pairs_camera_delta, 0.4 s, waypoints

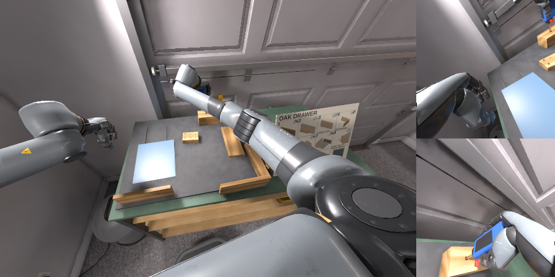R -35 -234 783, 14 57 81, 39 -78 48, 36, tips 9 20 122, 25 68 125, 6 75 125, -14 65 120. L -364 9 520, 0 66 76, 32 72 -62, 30, tips 17 -24 123, 26 -70 125, 6 -70 124, -15 -70 121. Base. Camera 635, 0 -66 -75

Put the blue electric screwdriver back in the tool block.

R: position x=-1 y=+2 z=+2 rotation rx=-0.3 ry=-0.1 rz=+0.2 grip=-15 thumb thumb_x=+12 thumb_y=+45 thumb_z=-18 index index_x=-2 index_y=-26 index_z=-10 middle middle_x=+0 middle_y=-16 middle_z=-5 ring ring_x=+0 ring_y=-5 ring_z=-2 | L: position x=+0 y=+0 z=+1 grip=+1 thumb thumb_x=+0 thumb_y=+0 thumb_z=+0 index index_x=+0 index_y=+0 index_z=+0 middle middle_x=+0 middle_y=+0 middle_z=+1 ring ring_x=+0 ring_y=+0 ring_z=+0 | base forward=+0 left=+0 turn_left=+0.0
